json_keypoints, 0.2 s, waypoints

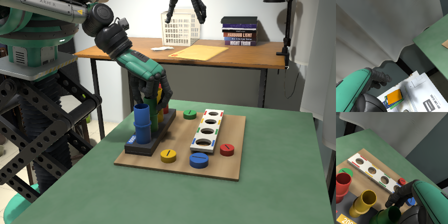R 504 -268 101, 0 4 -100, 100 3 0, 31, tips 15 22 125, 24 68 126, 5 69 125, -10 43 56, -22 42 51. L 494 153 240, 0 0 -100, -100 0 0, 96, tips 15 12 123, 21 -106 124, 4 -106 125, -13 -107 122, -28 -104 102. Camera 736 -928 378, -25 88 -40, 96 26 -3
{"right": {"points": [504.3, -272.0, 220.6, 478.4, -268.3, 100.7, 529.7, -266.9, 100.7], "thumb": [14.5, 21.8, 125.0], "index": [24.4, 67.7, 126.3], "middle": [5.4, 68.7, 125.3], "ring": [-9.8, 42.9, 55.9], "little": [-21.7, 41.6, 50.9]}, "left": {"points": [494.5, 153.5, 360.4, 436.4, 153.4, 240.4, 552.4, 153.5, 240.3], "thumb": [15.1, 12.0, 123.1], "index": [21.1, -105.7, 124.2], "middle": [4.0, -106.2, 125.3], "ring": [-12.5, -106.8, 121.6], "little": [-28.1, -104.4, 102.2]}}

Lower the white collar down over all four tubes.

{"right": {"points": [504.3, -272.0, 222.6, 469.0, -268.6, 102.7, 539.1, -266.7, 102.7], "thumb": [14.5, 15.5, 124.0], "index": [23.8, 77.1, 125.3], "middle": [5.4, 77.1, 125.3], "ring": [-9.8, 40.8, 60.6], "little": [-21.2, 39.5, 54.5]}, "left": {"points": [494.4, 153.8, 360.4, 436.3, 153.7, 240.4, 552.3, 153.8, 240.4]}}
